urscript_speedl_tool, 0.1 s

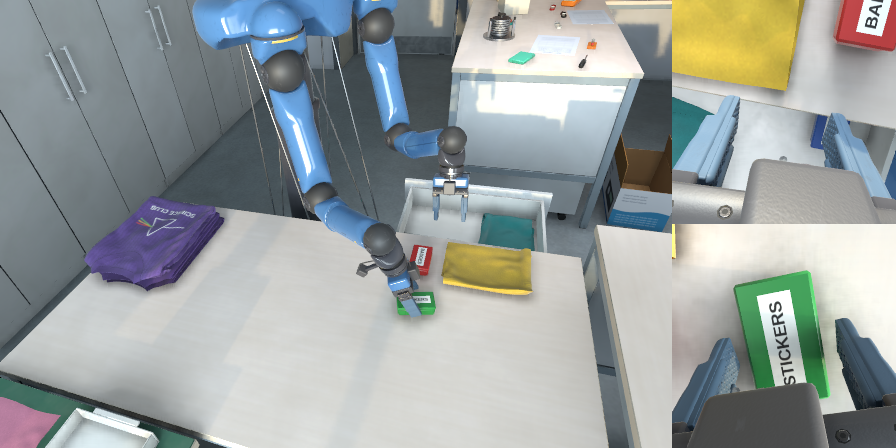R 128 876 758, 37 93 -2, -6 1 -100, 77. L 268 819 1017, -1 95 -31, -95 8 30, 67. Base. Camera 1713, -5 63 78, 100 8 0

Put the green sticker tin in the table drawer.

speedl(in_tool([-0.001, 0.005, 0.032, 0.00, 0.00, 0.00]), a=5) # right
rq_move(54) # right
speedl(in_tool([0.140, 0.096, 0.024, -0.21, 0.14, -0.01]), a=5) # left
rq_move(63) # left
set_base([0.000, 0.000, 0.00])
